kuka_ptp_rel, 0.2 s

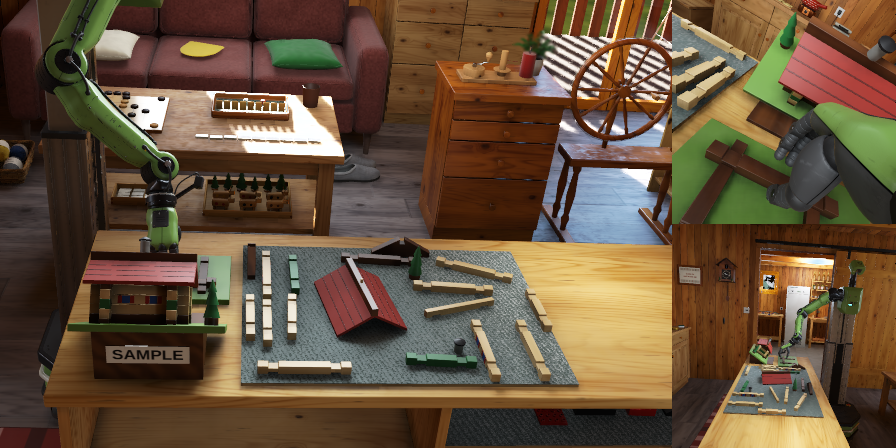R joints -36 49 83 -51 122, 197 -588 51, 13 -5 -99, -2 -100 5, 30, tips 15 23 124, 24 68 125, 6 69 125, -10 40 62. Torso joints 891. Base. Camera 337 -2115 1036, 11 87 -49, 99 -9 8

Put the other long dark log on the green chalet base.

PTP_REL {A1 1.65, A2 0.69, A3 5.95, A4 -8.90, A5 -2.14}
GRIP(26.6)
SET_thumb({thumb_x 0.0, thumb_y 0.9, thumb_z 0.0})
SET_middle({middle_x 0.0, middle_y -1.1, middle_z -0.9})
SET_ring({ring_x 0.0, ring_y -0.2, ring_z 1.0})
